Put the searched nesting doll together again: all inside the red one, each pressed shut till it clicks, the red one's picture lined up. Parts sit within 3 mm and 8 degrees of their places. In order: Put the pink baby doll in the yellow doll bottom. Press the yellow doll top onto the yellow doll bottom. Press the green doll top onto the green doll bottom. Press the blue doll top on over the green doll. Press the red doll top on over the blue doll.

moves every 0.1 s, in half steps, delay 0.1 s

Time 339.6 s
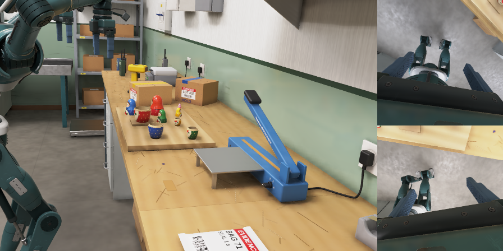C515 R419534597501600500560499420110e385496532 L361530663500600500560500420110e317488723

hold
B501499497
B504496489
B508492477
B512488465
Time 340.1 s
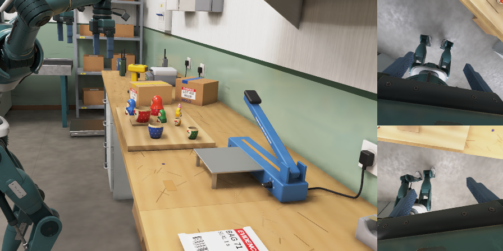C515 R419534593501600500557499418110e384496529 L364530661500600500557500418110e323488722

B515485455
B518481446
B521478438
B523475431
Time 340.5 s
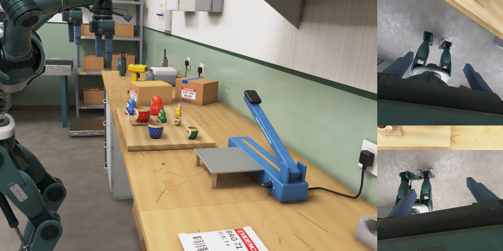C515 R424534573501600500544499410110e379496515 L380530648500600500544500410110e348488715

B525473425
B525472423
B526472421
B526472420
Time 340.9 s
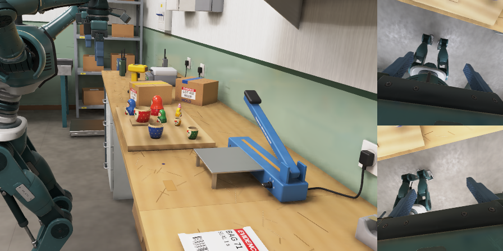C515 R425534543501600500522499403110e368496497 L399530626500600500522500402110e383488699

B525472422
B524473425
B523476430
B521478437
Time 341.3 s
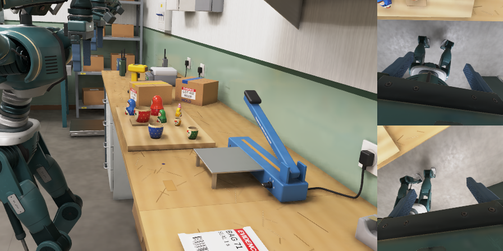C515 R419534513500600500500500400110e353496481 L412530600500600501500501400110e413488675

B518481445
B515484454
B512488464
B509491475
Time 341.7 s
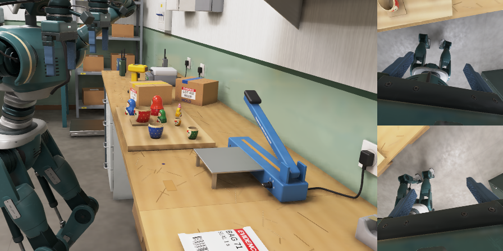C515 R412534496500600500486500401110e342496474 L417530583500600501486501401110e428488657

B505496487
hold
hold
hold
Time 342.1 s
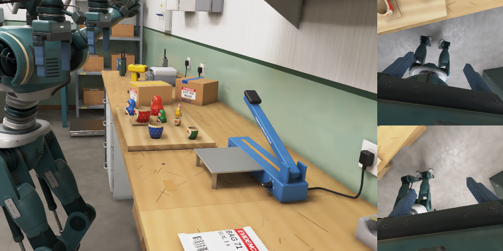C515 R410534494500600499484499401110e340496473 L418530581500600500483500401110e431488654

hold
hold
L510510520500496500460
L522522542500492500460
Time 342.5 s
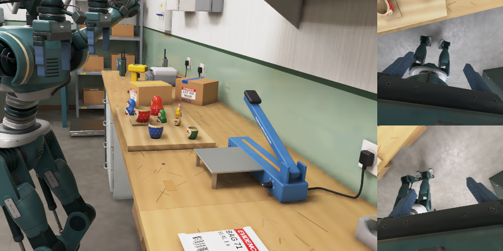C515 R410534494500600499484499401110e340496473 L419530582500600500484500401105e431488655

L534534563500490500460
L544540576500490500460
L548544585500490500460e502536589
L548546589500488500460e495538590
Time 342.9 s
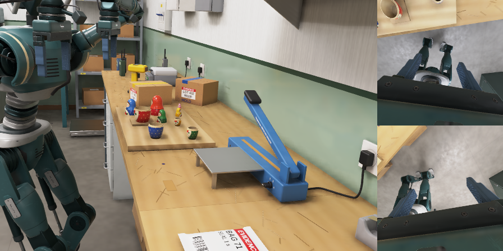C515 R411534494500600499484499401110e340496473 L428538597500600500492500400069e433495672

L547548588502486501468e490544586
L549548588502486501500e485546584
L549546588500486500500
L548546589501484498500
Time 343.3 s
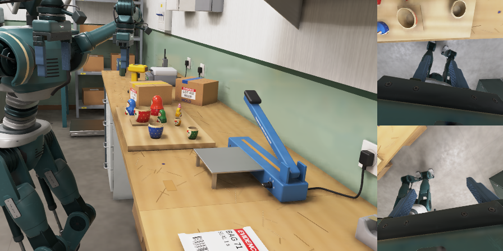C515 R411534494500600499484499401110e340496473 L437547613500600500500500400037e431503686

L550548590503482499500
L551546588502482501500
L549546588500484500500e461540559
L548548589501484498500
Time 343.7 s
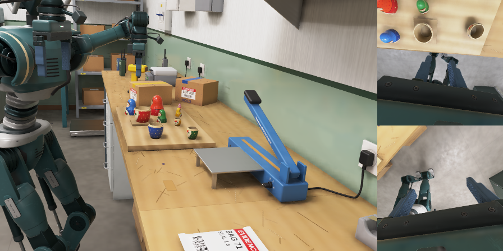C515 R411534494500600499484499401110e340496473 L449559635500600500514500401037e423516705

L548546589501482498500
L548546589502482501500
L549546588502482501500
L549548588500482500500
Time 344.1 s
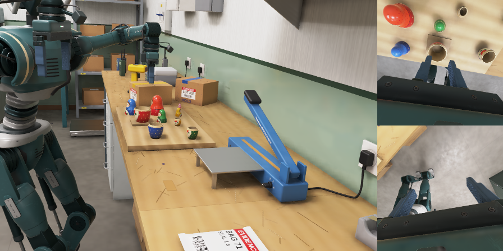C515 R411534494500600499484499401110e340496473 L459569654499600500527500404037e415524714

L548548589501482498500
L548546589501484498500
L549546588501484498500e481510513
L549546588500484500500
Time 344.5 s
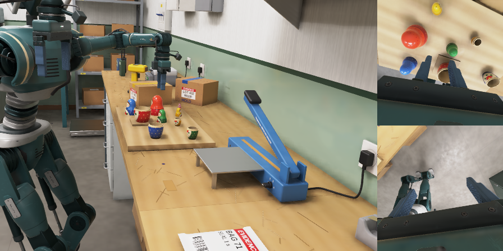C515 R411534494500600499484499401110e340496473 L470579673500600500539500408037e409529718

L549544588500484500500
L548546589501486498500
L549546588501486498500
L547544582501488498500
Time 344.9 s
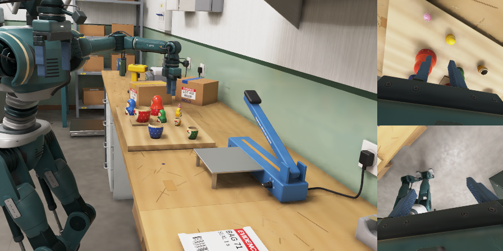C515 R411534494500600499484499401110e340496473 L480589692500600499549500413037e409531718

L543540573501488498500
L535532561501490498500
L527524546500490500500
L520516532500492500500
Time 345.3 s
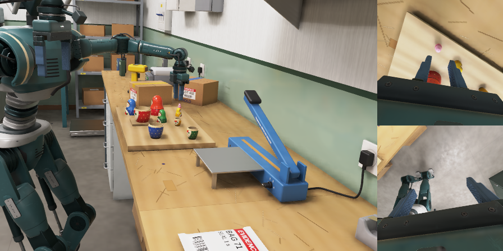C515 R411534494500600499484499401110e340496473 L488596705500600499556500417037e413533716

L513508515
L505502504501498498500
hold
hold
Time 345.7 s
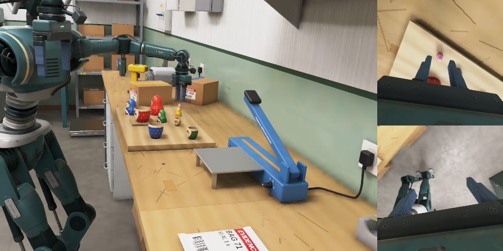C515 R411534494500600499484499401110e340496473 L489597707500600499558500418037e414534715

L499516497
L497532496500500500492
L497534496
L498526499
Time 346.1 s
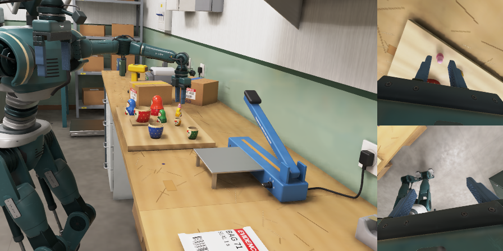C515 R411534494500600499484499401110e340496473 L489602707500600500558500418029e415535715

L498514499
hold
L500502500
L500500500500500500479
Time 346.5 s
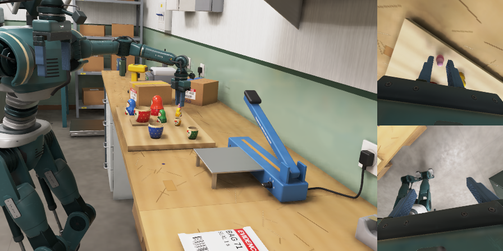C515 R411534494500600499484499401110e340496473 L489604707500600499558499418029e415536715

L500500500
hold
hold
hold
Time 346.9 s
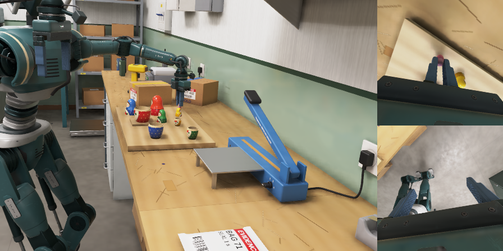C515 R411534494500600499484499401110e340496473 L489604707500600499558499418012e415536715

hold
L500478496500500500495
L500456487500500500504
L501442465e501476498
L500442445
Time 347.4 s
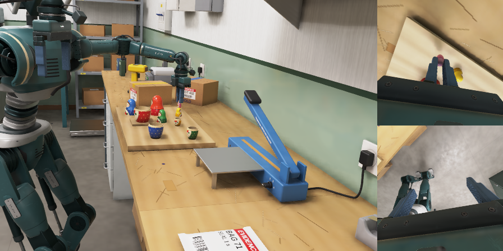C515 R411534494500600499484499401110e340496473 L489596704501600499558499418012e414533715

L500452420
L501468405
L500484396
L500496394
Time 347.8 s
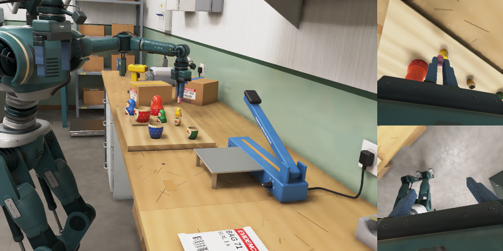C515 R411534494500600499484499401110e340496473 L489589685500600500558500418012e418530712

L500504394
L500506394e537488464
L500506396
L500506402
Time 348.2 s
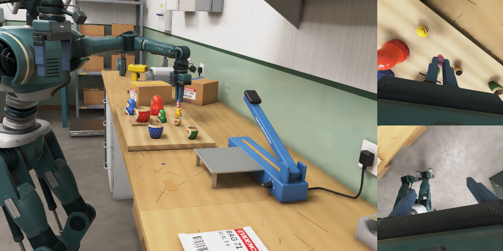C515 R411534494500600499484499401110e340496473 L488590662500600500558500418012e426528705

L499506413500502500500
L498506428
L500504445
L501504461
